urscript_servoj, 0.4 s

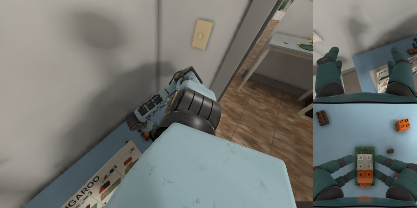R joints 15 71 -62 118 40 -93 -104, 251 -397 57, -19 -47 -86, -92 38 0, 38, tips 19 -27 112, 19 27 112, -19 24 111, -19 -24 111. L joints 12 37 25 141 -104 97 -93, 423 237 438, 63 -52 -58, -63 -78 1, 112, tips 19 66 131, 19 -66 131, -19 -66 131, -19 66 131. Torso joints 757. Base. Head -67 50. Camera 83 -71 713, 25 -59 -76, -92 -39 0
servoj([0.2664, 1.2401, -1.0777, 2.0675, 0.6946, -1.6210, -1.8177]) # right
rq_move(168) # right
set_thumb([0.019, -0.027, 0.112]) # right
set_index([0.019, 0.027, 0.112]) # right
set_middle([-0.019, 0.024, 0.111]) # right
set_ring([-0.019, -0.024, 0.111]) # right
servoj([0.2015, 0.6390, 0.4367, 2.4594, -1.8118, 1.6952, -1.6194]) # left
rq_move(0) # left
set_thumb([0.019, 0.066, 0.131]) # left
set_index([0.019, -0.066, 0.131]) # left
set_middle([-0.019, -0.066, 0.131]) # left
set_ring([-0.019, 0.066, 0.131]) # left
set_torso([0.757])
set_base([0.000, 0.000, 0.0000])
set_head([-1.1651, 0.8694])

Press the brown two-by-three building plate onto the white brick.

servoj([0.2785, 1.2847, -1.0523, 2.1144, 0.7411, -1.6411, -1.8096]) # right
rq_move(172) # right
set_thumb([0.019, -0.026, 0.111]) # right
set_index([0.019, 0.026, 0.111]) # right
set_middle([-0.019, 0.026, 0.111]) # right
set_ring([-0.019, -0.026, 0.111]) # right
servoj([0.2003, 0.6385, 0.4370, 2.4596, -1.8123, 1.6948, -1.6202]) # left
set_base([0.000, 0.000, -0.0003])
set_head([-1.1624, 0.8692])
